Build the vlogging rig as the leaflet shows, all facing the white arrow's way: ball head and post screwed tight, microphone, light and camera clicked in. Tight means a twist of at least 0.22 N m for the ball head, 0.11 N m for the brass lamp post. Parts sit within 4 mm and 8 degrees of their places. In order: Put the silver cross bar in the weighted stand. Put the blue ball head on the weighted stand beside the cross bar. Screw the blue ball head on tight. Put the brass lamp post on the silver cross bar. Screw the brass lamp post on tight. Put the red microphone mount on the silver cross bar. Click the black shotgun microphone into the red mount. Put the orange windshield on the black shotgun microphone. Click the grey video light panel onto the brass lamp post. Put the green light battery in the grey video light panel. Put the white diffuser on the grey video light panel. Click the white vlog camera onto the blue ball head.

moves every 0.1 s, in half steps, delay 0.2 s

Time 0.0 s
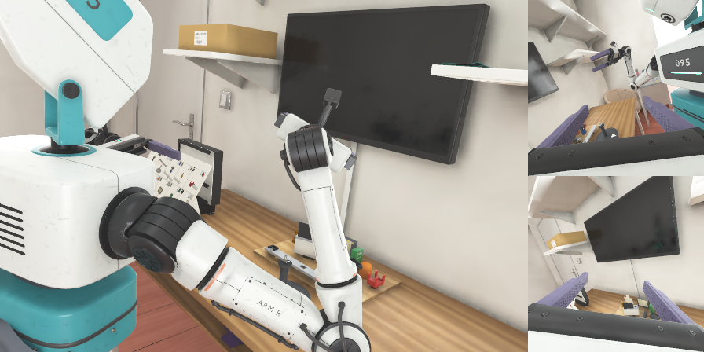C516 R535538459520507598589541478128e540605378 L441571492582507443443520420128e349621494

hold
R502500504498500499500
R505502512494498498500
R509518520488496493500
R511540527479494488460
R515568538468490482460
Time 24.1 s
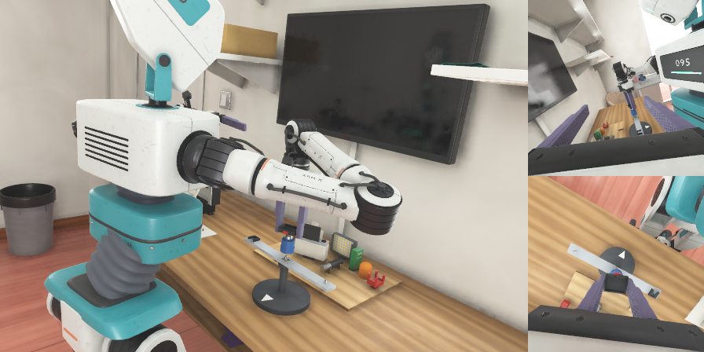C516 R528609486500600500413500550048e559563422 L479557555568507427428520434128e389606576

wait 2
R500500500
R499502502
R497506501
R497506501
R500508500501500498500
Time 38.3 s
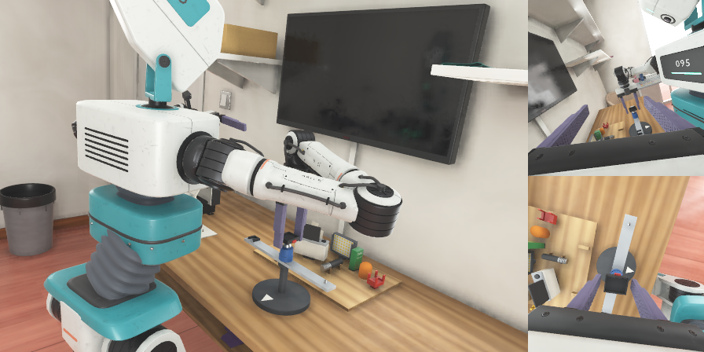C516 R528615486500600501430500429072e559564419 L479557555568507427428520434128e389606577

R500500500500466500500
R500500500500436500500
R500500500500410500500
R500500500500394500500
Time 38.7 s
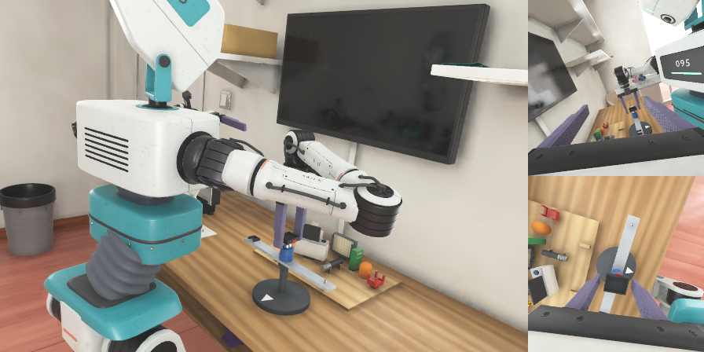C516 R528615486500600500438500422072e559564419 L479557555568507427428520434128e389606577

R499500502500388500500
R499500502500388500500
R500500500500388500500
R500500500500388500500
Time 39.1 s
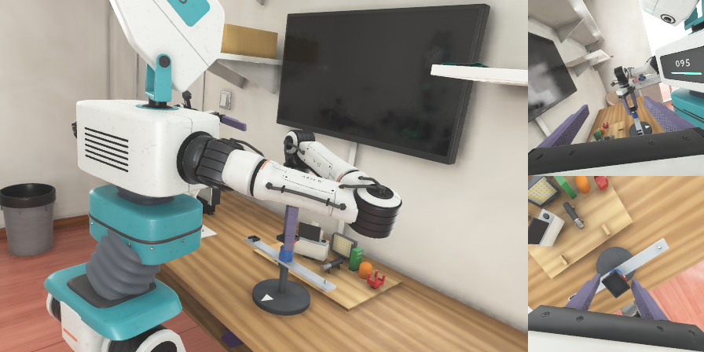C516 R528615486500600500508500400072e559565420 L479557555568507427428520434128e389606577

R500500500499388502500
R500500500499386502500
R499500502500386500500
R499500502500388500500e503496504
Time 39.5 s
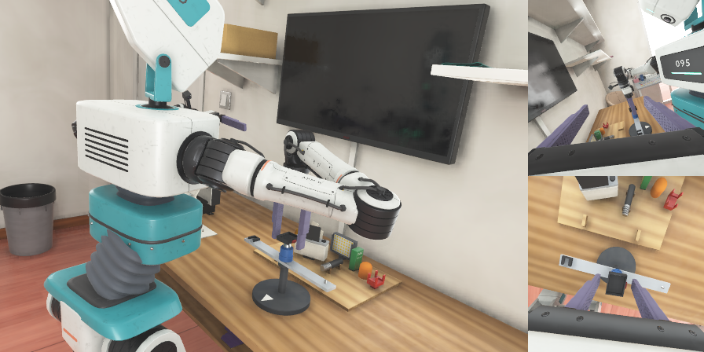C516 R528615486499600499580500439072e559565420 L479557555568507427428520434128e389606577

R500500500500388500500
R500500500500390500500
R500500500500402500500
R500500500499420502460
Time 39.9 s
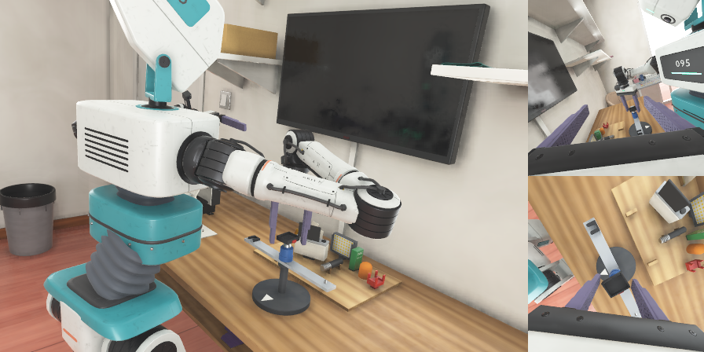C516 R528615486500600499598500520072e559565421 L479557555568507427428520434128e389606577

R498500499499454502460
R500500500500484500460
R500500500500498500460
R502500501500500500460
